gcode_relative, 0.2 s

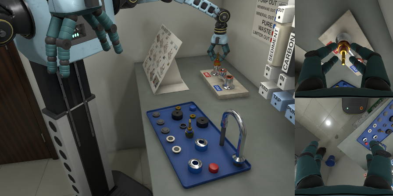R 366 -187 445, 0 0 -100, 0 100 0, 112, tips 19 -66 131, 19 66 131, -19 66 131, -19 -66 131. L 287 699 126, 0 0 -100, 100 8 0, 28, tips 18 22 131, 19 -22 131, -19 -22 131, -19 21 131. Base. Camera 717 -435 586, -56 66 -51, 79 61 -7

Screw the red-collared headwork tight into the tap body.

T2 G91 G1 X-0.8 Y0.2 Z-1.1 A0.0 B0.0 C20.0 S28.1
